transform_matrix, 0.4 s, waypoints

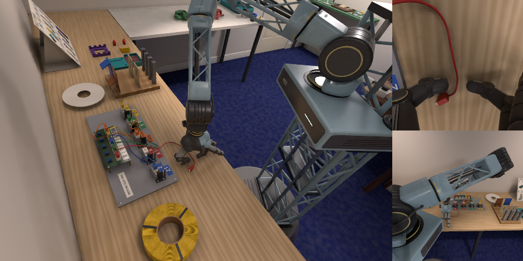R 482 47 12, -5 -2 -100, -92 -39 5, 31, tips 0 -28 158, 30 122 159, 0 26 160, -30 125 157. Base. Camera 601 589 762, -14 -68 -72, -99 7 12
matrix: 0.388 -0.920 -0.049 0.482 -0.922 -0.387 -0.023 0.047 0.002 0.054 -0.999 0.012; gripper: 0.031; thumb: 0.000 -0.028 0.158; index: 0.030 0.122 0.159; middle: 0.000 0.026 0.160; ring: -0.030 0.125 0.157
base: 0.000 0.000 0.000

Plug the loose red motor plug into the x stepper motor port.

matrix: 0.364 -0.930 -0.050 0.482 -0.932 -0.363 -0.021 0.051 0.002 0.054 -0.999 0.030; index: 0.030 0.126 0.156; ring: -0.030 0.124 0.157
